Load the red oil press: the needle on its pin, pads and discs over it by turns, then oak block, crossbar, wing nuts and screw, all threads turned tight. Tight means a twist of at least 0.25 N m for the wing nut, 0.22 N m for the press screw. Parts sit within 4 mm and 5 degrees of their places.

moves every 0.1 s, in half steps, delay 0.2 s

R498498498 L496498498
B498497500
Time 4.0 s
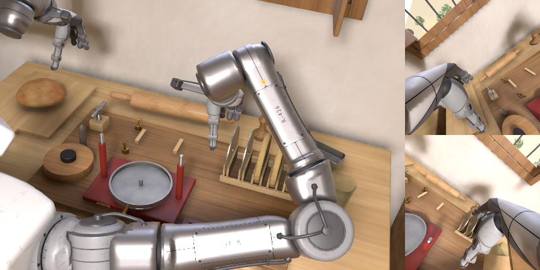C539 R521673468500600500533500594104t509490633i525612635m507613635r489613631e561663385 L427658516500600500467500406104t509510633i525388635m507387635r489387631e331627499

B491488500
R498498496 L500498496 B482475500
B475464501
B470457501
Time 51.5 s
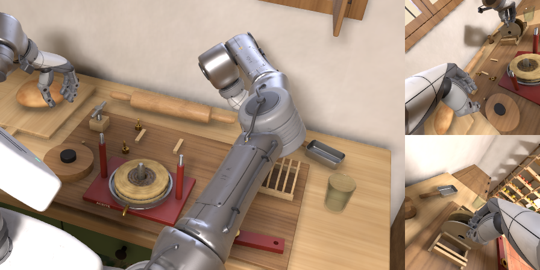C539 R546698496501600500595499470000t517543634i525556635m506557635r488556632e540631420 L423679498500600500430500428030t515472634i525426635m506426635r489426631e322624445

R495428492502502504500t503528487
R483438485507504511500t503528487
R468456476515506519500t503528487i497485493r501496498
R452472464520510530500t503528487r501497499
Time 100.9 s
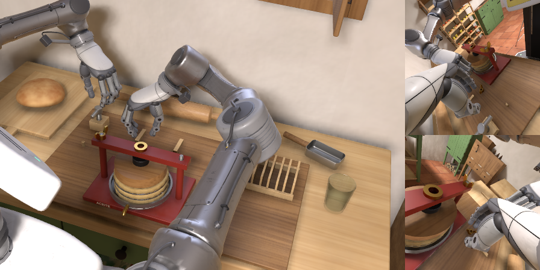C539 R470709505500600499400500500031t515527634i525574635m507574635r489575631e524648431 L440697528500600499415501552036t514476634i525423635m507423635r488422631e371644474

R469522518 L494518532502478500500
R485510507502502500500 L499508514502488500500
L502502500
hold
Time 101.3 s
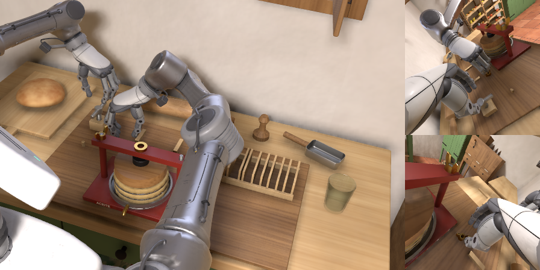C539 R460715512500600499400500502031t515527634i525575635m507574635r489575631e513655435 L437703539500600499405500533036t514476634i525423635m507423635r488422631e373647475

hold
hold
hold
hold
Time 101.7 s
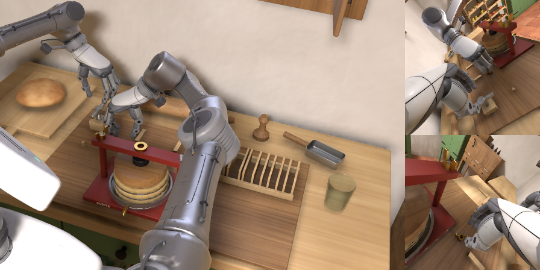C539 R460716512500600499400500502031t515527634i525575635m507574635r489575631e513655435 L437703539500600500405500532036t514476634i525423635m507423635r488422631e372647474

R505498492 L504498494
hold
L502496494
hold
hold
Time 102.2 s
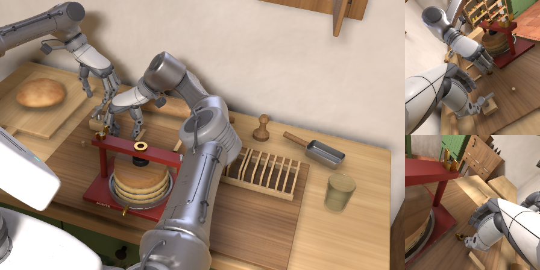C539 R460716512500600499400500502031t515527634i525574635m507574635r489575631e514655435 L438704539500600500405500532036t514476634i525423635m507423635r488422631e372647474

R502506494
R502514494
R502526494
R500534496502500500500
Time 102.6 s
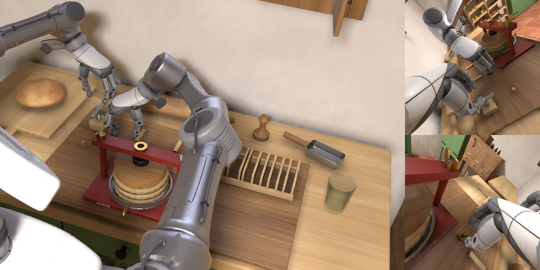C539 R460717512500600499400500502031t515527634i525574635m507574635r489575631e514656435 L438703539500600500405500532036t514476634i525423635m507423635r488422631e372647474

R500540496
R502538494t500502500i500499500m500499500r500499500
R502528494t501505500i500495500m500496500r500496500
R502518494m500496500r500496500
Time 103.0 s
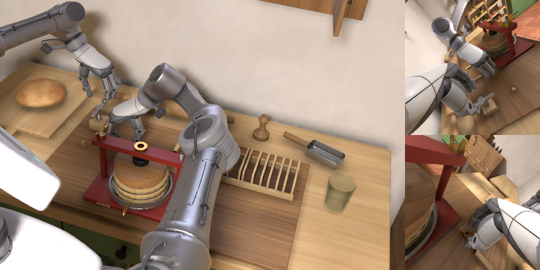C539 R460726512500600500400500502030t515528634i525574635m507574635r489575631e514661435 L438703539500600500405500532036t514476634i525423635m507423635r488422631e372647474

Rt501504500i500495500m500496500r500496500
Rt501503500i500495500m500496500r500496500
Rt501503500i500495500m500496500r500496500
Rt501503500i500495500m500495500r500496500
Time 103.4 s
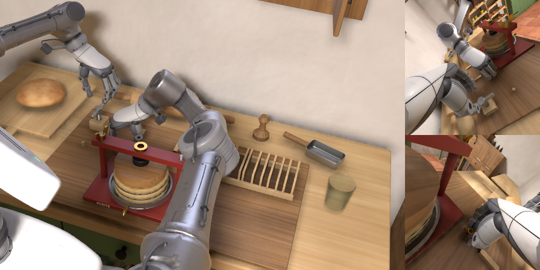C539 R461728512500600500400500502019t516533634i525568635m507569635r489569631e514663435 L438703539500600500405500532036t514476634i525423635m507423635r488422631e372647474

Rt501504500i500495500m500495500r500496500
Rt500499500i500499500m500495500r500496500
Rt500505499i499496499m500499500r500495500
Rt502518494i499491496m500497498r500495500
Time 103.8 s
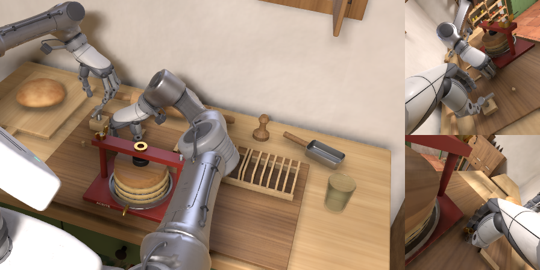C539 R460728512500600500400500502014t516533635i525564636m507563636r489563631e514663435 L438703539500600500405500532036t514476634i525423635m507423635r488422631e372647474

Rt503529489i498485494m499495497
R502494496t503527490m499494497
R500486496t502525491i497484494m500493497r500498500
R503472492500498500500t502523491i497483493m500492496
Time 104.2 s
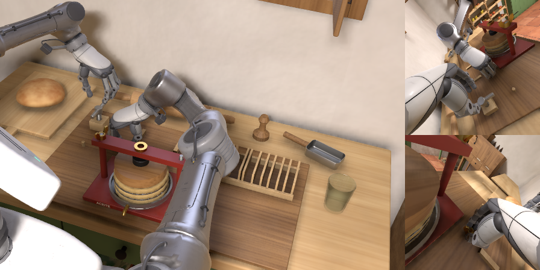C539 R461728512500600500400500502009t517538633i526564635m506564635r489560631e514662435 L438703539500600500405500532036t514476634i525423635m507423635r488422631e372647474

R509456487500492500500t502523490
R518440477500482500500t502524490i496482493
R527428466500470502500t502524490m500491496
R535422456498460502500t502525490r500498499
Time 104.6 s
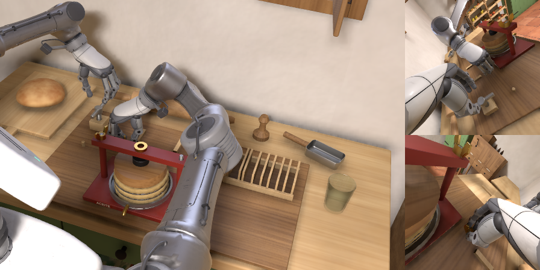C539 R462720510500600500400500495009t517539633i526563635m506564635r488560632e516657435 L438703539500600500405500532036t514476634i525423635m507423635r488422631e372647474

R542420449498452502500t502525489i497480491
R544420445498448502500t502525489
R544420445498446502500t502525489
R546424445498446502500t501525489i496481492m500490495e492462497
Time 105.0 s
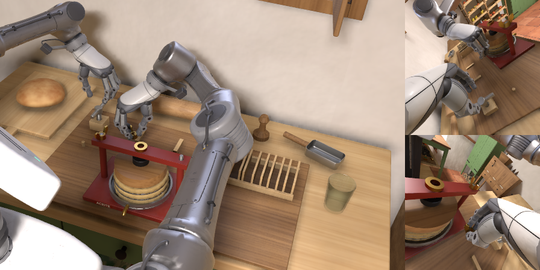C539 R470703500498600500407498462009t517539633i526563635m506564635r488559631e520647433 L438703539500600500405500532036t514476634i525423635m507423635r488422631e372647474

R548428443496446502500t501525489
R551440438496448500500t501525489i497481492
R555458432496448500500t501525490m500491496
R562476426498446500500t501525490
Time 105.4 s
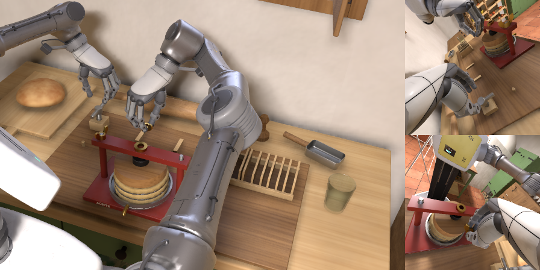C539 R480688489497600499429497429009t517539633i525564636m506564635r488559631e523637430 L438703539500600500405500532036t514476634i525423635m507423635r488422631e372647474

R566492423498446502500t501525489
R564502424496450502500t501525489
R557504432496456500500t501525489
R544502445496464500500t500525490m500490496
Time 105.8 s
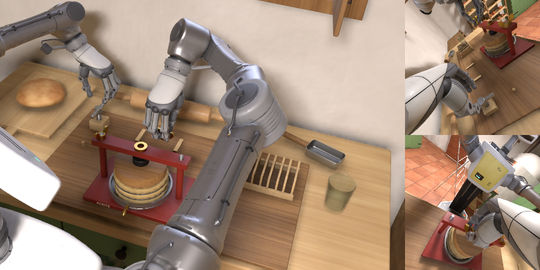C539 R493686473497600497462496408008t517539633i526563635m506564635r488559631e534630423 L438703539500600500405500532036t514476634i525423635m507423635r488422631e372647474

R529500462498476500500t500525490 L500498496
R518500477498488500500t500525490m500490495
R507500490498496500500t500525490
R502500496t500525489
